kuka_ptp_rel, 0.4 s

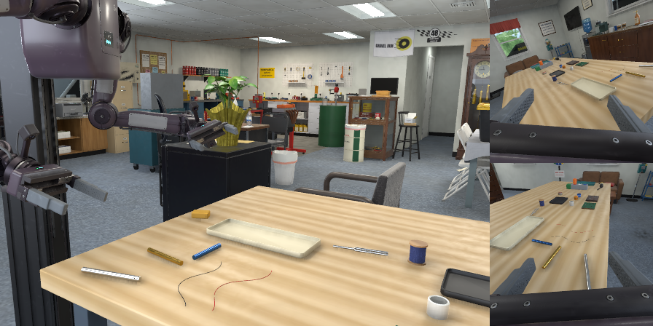R joints -66 64 -35 109 83 1 -125, 194 -439 123, 91 -28 -32, -27 -96 8, 109. L joints -12 -1 11 99 -74 -2 155, 430 24 186, 44 -89 -7, -84 -39 -37, 110. Torso joints 898. Camera 486 -1172 334, 2 98 -18, 100 -2 1

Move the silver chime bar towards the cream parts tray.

R: PTP_REL {A1 -1.59, A2 23.16, A3 -6.90, A4 5.28, A5 -1.78, A6 -18.56, A7 16.25}
R: GRIP(59.6)
L: PTP_REL {A1 -0.06, A2 -0.01, A3 0.11, A4 0.46, A5 -0.11, A6 -0.07, A7 0.40}
SET_torso({t1 -2.2})
